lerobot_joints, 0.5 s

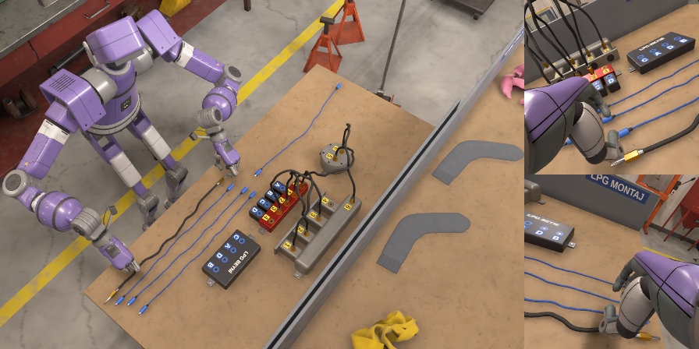R joints 34 70 -6 102 64 -60 31, 507 -417 99, 5 20 -98, 98 -22 0, 14, tips 17 27 106, 17 67 108, 6 43 74, -10 40 66. L joints 70 31 -54 116 30 -86 65, 506 36 84, -1 -21 -98, -100 2 0, 13, tips 17 -27 106, 17 -67 108, 6 -43 74, -10 -40 66. Torso joints 444. Base. Camera 1286 -646 1639, -36 41 -84, 78 63 -3
{"right_j1.pos": 34.4, "right_j2.pos": 70.4, "right_j3.pos": -6.4, "right_j4.pos": 101.5, "right_j5.pos": 64.2, "right_j6.pos": -59.6, "right_j7.pos": 31.1, "right_grip.pos": 14, "right_thumb_x.pos": 17.0, "right_thumb_y.pos": 26.7, "right_thumb_z.pos": 106.3, "right_index_x.pos": 17.2, "right_index_y.pos": 67.2, "right_index_z.pos": 107.6, "right_middle_x.pos": 6.5, "right_middle_y.pos": 43.3, "right_middle_z.pos": 73.8, "right_ring_x.pos": -10.0, "right_ring_y.pos": 39.9, "right_ring_z.pos": 66.3, "left_j1.pos": 70.3, "left_j2.pos": 31.3, "left_j3.pos": -54.0, "left_j4.pos": 116.3, "left_j5.pos": 30.3, "left_j6.pos": -85.6, "left_j7.pos": 64.9, "left_grip.pos": 14, "left_thumb_x.pos": 17.3, "left_thumb_y.pos": -26.7, "left_thumb_z.pos": 106.0, "left_index_x.pos": 17.2, "left_index_y.pos": -66.8, "left_index_z.pos": 107.7, "left_middle_x.pos": 6.3, "left_middle_y.pos": -43.4, "left_middle_z.pos": 74.5, "left_ring_x.pos": -10.0, "left_ring_y.pos": -40.3, "left_ring_z.pos": 66.1, "t1.pos": 443.8, "forward.pos": 0.0, "left.pos": 0.0, "turn_left.pos": 0.0}

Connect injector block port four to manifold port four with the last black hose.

{"right_j1.pos": 37.8, "right_j2.pos": 72.3, "right_j3.pos": -7.3, "right_j4.pos": 82.7, "right_j5.pos": 77.0, "right_j6.pos": -57.0, "right_j7.pos": -6.0, "right_grip.pos": 14, "right_thumb_x.pos": 16.6, "right_thumb_y.pos": 26.8, "right_thumb_z.pos": 106.0, "right_index_x.pos": 17.0, "right_index_y.pos": 67.3, "right_index_z.pos": 107.6, "right_middle_x.pos": 6.5, "right_middle_y.pos": 43.8, "right_middle_z.pos": 73.9, "right_ring_x.pos": -10.1, "right_ring_y.pos": 40.4, "right_ring_z.pos": 66.1, "left_j1.pos": 73.9, "left_j2.pos": 28.0, "left_j3.pos": -59.7, "left_j4.pos": 118.4, "left_j5.pos": 25.8, "left_j6.pos": -97.1, "left_j7.pos": 64.3, "left_grip.pos": 14, "left_thumb_x.pos": 17.2, "left_thumb_y.pos": -27.0, "left_thumb_z.pos": 105.7, "left_index_x.pos": 17.1, "left_index_y.pos": -66.9, "left_index_z.pos": 107.2, "left_middle_x.pos": 6.0, "left_middle_y.pos": -43.6, "left_middle_z.pos": 74.6, "left_ring_x.pos": -10.0, "left_ring_y.pos": -40.0, "left_ring_z.pos": 65.8, "t1.pos": 443.7, "forward.pos": 0.1, "left.pos": 0.0, "turn_left.pos": 0.0}
